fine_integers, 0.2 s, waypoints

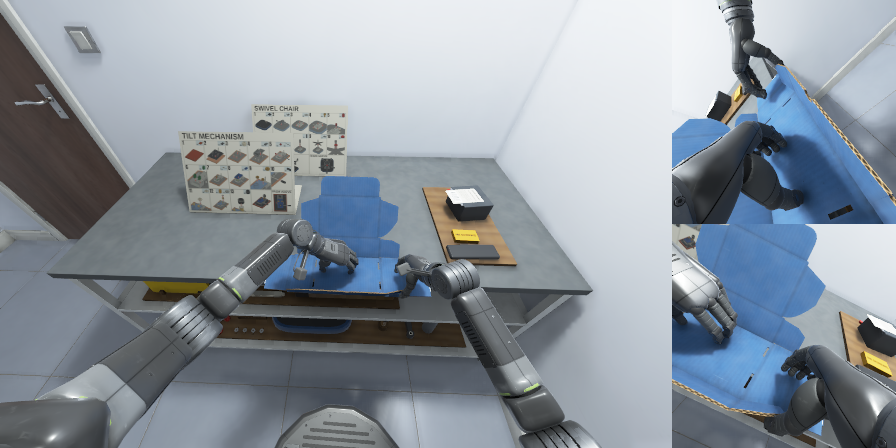R 478 -159 800, -1 26 -97, 100 1 0, 68, tips 15 5 125, 21 87 125, 4 87 125, -12 88 121, -28 90 109. L 522 30 778, 18 0 -98, -5 100 -1, 67, tips 15 -6 125, 21 -88 125, 4 -88 125, -12 -89 121, -27 -89 109. Base. Head 4 45. Camera 75 4 1440, 70 5 -71, 6 -100 0
47784,-15875,79954,-20658,-20922,-2687,6766,1490,464,12457,2077,8722,12526,415,8739,12525,-1225,8823,12147,-2760,9007,10893,52175,3049,77815,-795,29589,-64,6677,1476,-583,12514,2111,-8756,12535,392,-8763,12519,-1231,-8868,12146,-2731,-8885,10931,0,0,0,636,7868

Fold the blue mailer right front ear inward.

50781,-14349,80492,-20691,-20921,-2709,6685,1525,556,12471,2072,8741,12525,416,8758,12527,-1228,8804,12147,-2756,9065,10867,51951,3318,76844,-667,29664,107,6537,1476,-683,12514,2111,-8556,12535,392,-8663,12519,-1237,-8865,12146,-2769,-9029,10872,5,2,0,635,7866
